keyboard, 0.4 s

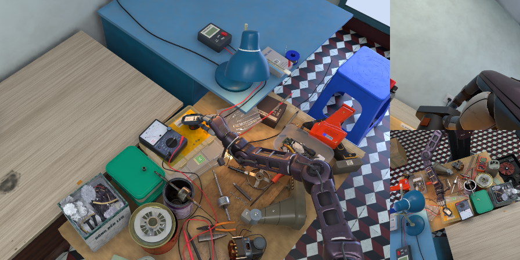R 58 1111 766, -70 44 56, -25 -89 39, 2, tips 13 29 104, 14 49 105, 6 37 53, -9 36 47, -19 35 43. Camera 1244, 3 84 55, 100 -4 0

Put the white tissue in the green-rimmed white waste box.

> z4 thumb -1 -15 4 index -3 13 4 little 0 0 -1
